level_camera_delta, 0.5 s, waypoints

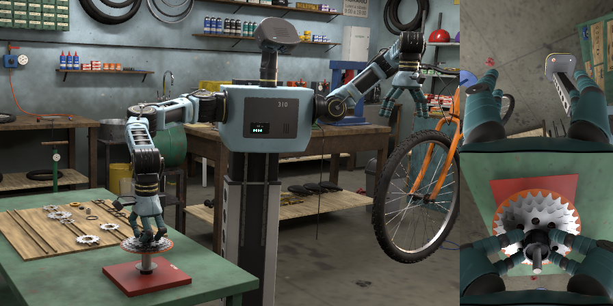R -200 491 1369, 2 100 2, -51 -1 86, 30, tips 19 -23 109, 19 23 109, -19 23 110, -19 -23 109. L 559 151 1705, 0 100 0, -98 0 -19, 112, tips 19 66 131, 19 -66 131, -19 -66 131, -19 66 131. Base. Camera 595, 1 17 98, 100 -4 0

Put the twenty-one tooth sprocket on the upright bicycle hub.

R500409500500500500501t500500500i500500500m500500500r500501500 L500500500 B500500500
